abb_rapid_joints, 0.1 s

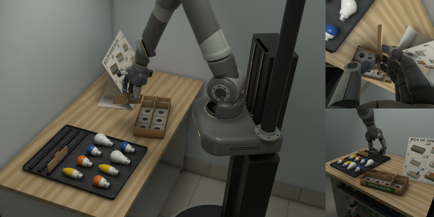R joints 33 22 -16 130 27 14 0, 390 -354 191, 21 -22 -95, 17 -95 25, 0, tips 0 -11 175, 30 10 177, 0 10 177, -30 10 177. Torso joints 809. Base. Camera 455 1196 1160, -11 -82 -56, -99 12 3
MoveAbsJ [32.6,22.1,-16.1,130.2,26.8,14.3,-0.3], vmax, fine, tool0;
g_MoveTo 0.0;
Set_thumb [0.0,-11.0,175.3];
Set_index [30.3,9.6,177.4];
Set_middle [0.0,9.7,177.5];
Set_ring [-30.3,9.9,177.3];
Set_torso [809.2];
Set_base [0.0,0.0,0.0];

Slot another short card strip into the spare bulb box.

MoveAbsJ [34.7,22.6,-19.8,131.6,28.2,15.2,2.6], vmax, fine, tool0;
Set_thumb [0.0,7.9,165.3];
Set_index [30.3,-0.2,173.6];
Set_middle [0.0,-0.3,173.5];
Set_ring [-30.3,0.1,173.5];
